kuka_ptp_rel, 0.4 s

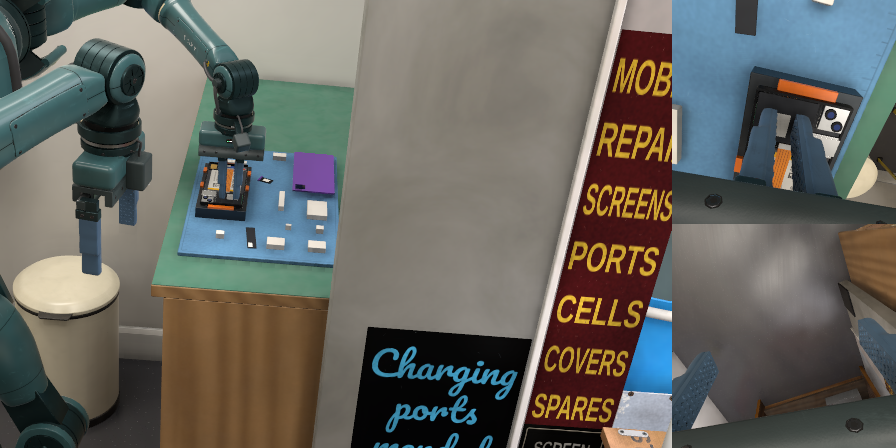R joints 110 55 -90 121 -71 98 -112, 362 -206 262, 0 0 -100, 0 100 0, 110. L joints 92 76 -110 115 -98 73 -40, 373 354 50, 0 -1 -100, -98 -18 0, 13. Torso joints 429. Base. Camera 729 -1193 880, -9 87 -48, 98 16 10

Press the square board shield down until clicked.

R: PTP_REL {A1 -0.09, A2 -0.37, A3 -0.08, A4 -0.41, A5 -0.05, A6 0.02, A7 -0.06}
L: PTP_REL {A1 -1.62, A2 -1.29, A3 -0.67, A4 -1.19, A5 -1.32, A6 -1.42, A7 0.59}
